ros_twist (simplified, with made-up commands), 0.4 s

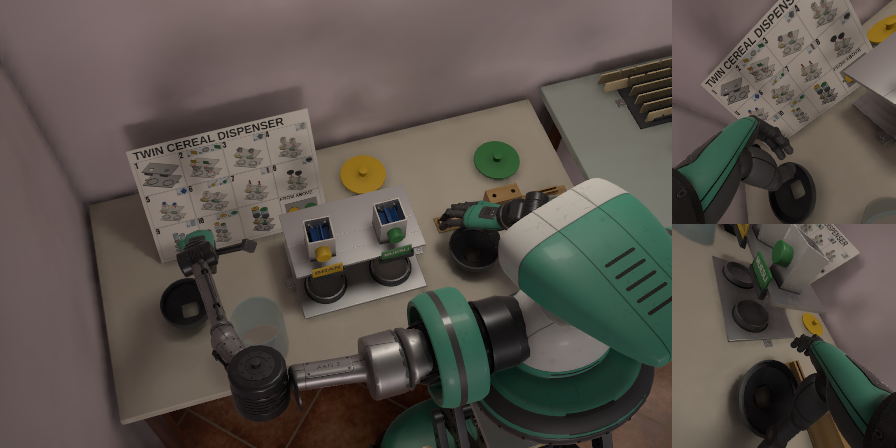R 385 -33 850, -1 0 -100, 71 71 0, 96, tips 15 -32 111, 21 124 112, 4 126 112, -12 126 109, -29 121 88. L 457 559 931, -6 1 -100, -100 1 6, 12, tips 15 -34 124, 23 -60 126, 6 -60 125, -10 -40 66, -21 -39 59. Base. Camera -394 487 2464, 49 -12 -86, -28 -96 -2

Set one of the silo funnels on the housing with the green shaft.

right_twist: {linear: {x: 0.000, y: -0.004, z: -0.010}, angular: {x: 0.00, y: 0.01, z: 0.01}}
right_gripper: {position: 0.096}
right_thumb: {thumb_x: 0.000, thumb_y: 0.000, thumb_z: 0.000}
right_index: {index_x: 0.000, index_y: 0.000, index_z: 0.000}
right_middle: {middle_x: 0.000, middle_y: 0.000, middle_z: 0.000}
right_ring: {ring_x: 0.000, ring_y: 0.000, ring_z: 0.000}
right_little: {little_x: 0.000, little_y: 0.000, little_z: 0.000}
left_twist: {linear: {x: 0.000, y: -0.001, z: 0.001}, angular: {x: 0.00, y: 0.00, z: 0.00}}
left_gripper: {position: 0.012}
left_thumb: {thumb_x: 0.000, thumb_y: 0.000, thumb_z: 0.000}
left_index: {index_x: 0.000, index_y: 0.000, index_z: 0.000}
left_middle: {middle_x: 0.000, middle_y: 0.000, middle_z: 0.000}
left_ring: {ring_x: 0.000, ring_y: 0.000, ring_z: 0.000}
left_little: {little_x: 0.000, little_y: 0.000, little_z: 0.000}
cmd_vel: {linear: {x: 0.000, y: 0.000}, angular: {z: 0.000}}
